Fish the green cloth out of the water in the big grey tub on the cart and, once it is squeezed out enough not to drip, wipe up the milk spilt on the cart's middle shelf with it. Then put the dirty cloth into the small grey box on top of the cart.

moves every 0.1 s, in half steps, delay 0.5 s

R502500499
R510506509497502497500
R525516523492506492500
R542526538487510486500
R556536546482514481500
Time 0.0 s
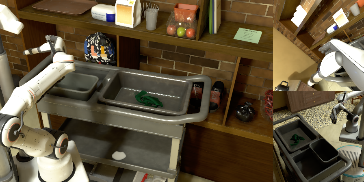C533 R386658588411519542542496591136t521485675i530648677m506649678r482650673l460647646e399659432

R569542547479516478500
R577544547479518478500
R580546543477518478500
R581546539477518478500
R583546538479518478500
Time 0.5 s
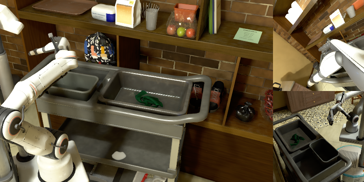C533 R394664595417531545548500588136t521484675i530648677m506649678r482650673l460647646e399654439

R584546534478518480500
R587546533478518480500
R586546528480516480500
R586546526480516480500
R589548525480518482500
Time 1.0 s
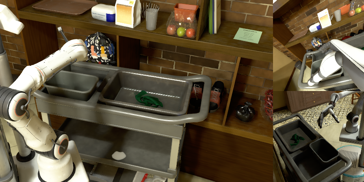C533 R414677606431554547560507580136t521484675i530648677m506649678r482650673l460647646e401647450

R589546523482518483500
R590548519484518483500
R591548517485518486500
R589548517485516486500
R591550515485516486500
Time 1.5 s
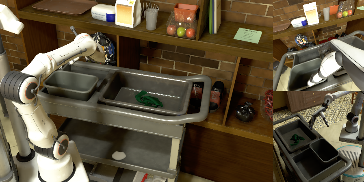C533 R441693615450576543574511566136t521484675i530648677m506649678r482650673l460647646e408640468

R589552515485518486500
R590552513487518486500
R588550510489516487500
R589552508487516484500
R587556508487516484500
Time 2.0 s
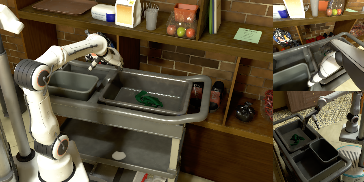C533 R466707620466587536584510553136t521484675i530649677m506649678r482650673l460647646e415637484

R587558508487514484500
R585558505487514484500
R581562506487514484500
R576566511487514484500
R571576514486514484500
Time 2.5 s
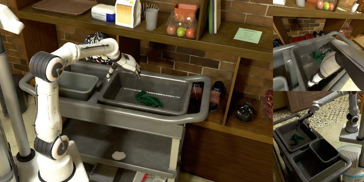C533 R489721623481594529591507540136t521484675i530649677m506649678r482650673l460647646e422638497

R558584515484512483500
R545586511484512481500
R533586508486512482500
R521570507489508485500
R514558503490506489500
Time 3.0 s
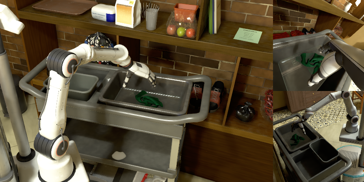C533 R514741626497599517596499527136t521484675i530649677m506649678r482650673l460647646e435645518

R506534501494504492500
R500512500
hold
hold
hold
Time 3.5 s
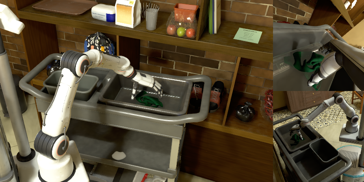C533 R524762628510599503598490519136t521484675i530649677m506649678r482650673l460647646e442654533

hold
hold
R497496495
hold
hold
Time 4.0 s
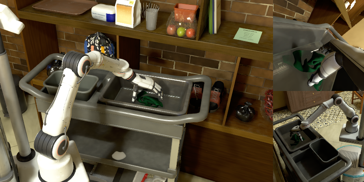C533 R524764628512599502598488518136t521484675i530649677m506649678r482650673l460647646e442655534

hold
hold
R500502498
R500506498
R499510498
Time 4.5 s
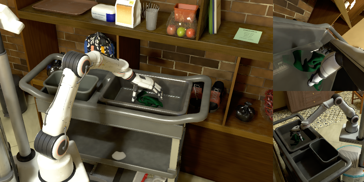C533 R524764628512599502598488518136t521484675i530649677m506649678r482650673l460647646e442655534

R499510498
R499510498
R499508498
R499510498
R499510498
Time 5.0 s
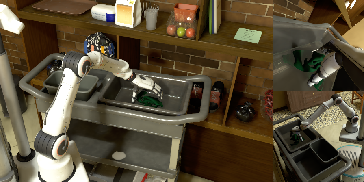C533 R524765628512599502598488518136t521484675i530649677m506649678r482650673l460647646e442655535

R499510498
R500508498
R500508498
R499508498
R499508498
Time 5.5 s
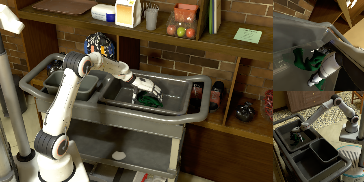C533 R524768628512599502598488518136t521484675i530649677m506649678r482650673l460647646e443657536

R499510498
R499510498
R499496498
hold
hold
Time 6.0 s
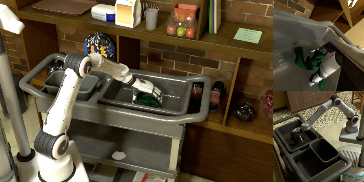C533 R524771628512599502598488518136t521484675i530649677m506649678r482650673l460647646e443657537

hold
hold
hold
Rt500501500i500499500m500498500r500498500l500499501
R500500498t500504501i500495501m500495500r500495500l500497502
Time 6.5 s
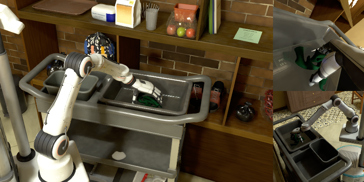C533 R524771628512599502598488518136t521484675i530649677m506649678r482650673l460647646e443658537

Rt500505501i500494501
R500502498t500510501i500493500m500495500r500495500
Ri500495500m500495500r500495500l500496502
Rt500509501i500495500m500495500r500495500l500496502
Rt500509501i500494500m500495500r500495500l500495502
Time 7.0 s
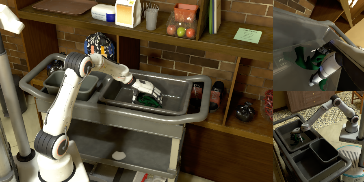C533 R524772628512599502598488518136t521485675i530646677m506647678r482647673l460646647e443658537

Rt500509501i500494500m500495500r500495500l500495502
Rt501509501i500495500m500495500r500495500l500494502
Rt501509501i500494500m500495500r500495500l500494502
Rt501509501i500494500m500495500r500495500l499494501
R499502496t500509501i500494500m500495500r500495500l499498500
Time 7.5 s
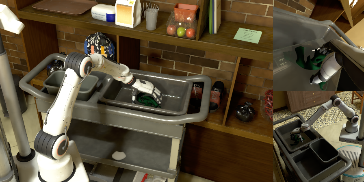C533 R524772628511599502598489519125t521491676i530636678m506639678r482640673l461637651e444658537

Rt500508501i500494500m500495500r500495500
R500502498t500508500i500494500m500495500r500495500l499504498
Ri500494500m500495500r500495500
Rt500507500i500494500m500495500r500495500
Rt500508501i500494500m500495500r500495500l499509497
